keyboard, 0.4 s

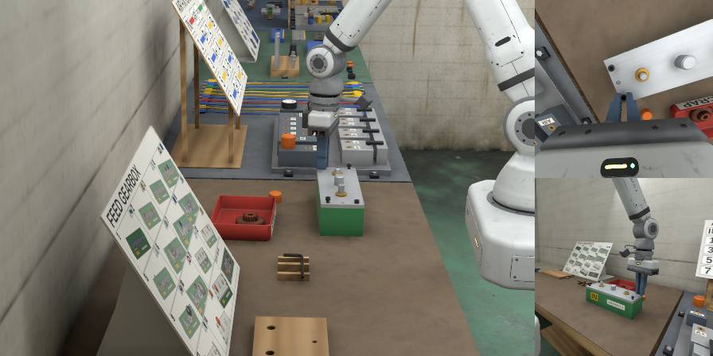R 126 592 1828, 0 100 0, -27 0 -96, 9. Base. Camera 672, 0 33 95, 100 -1 0

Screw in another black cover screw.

> q18 z10
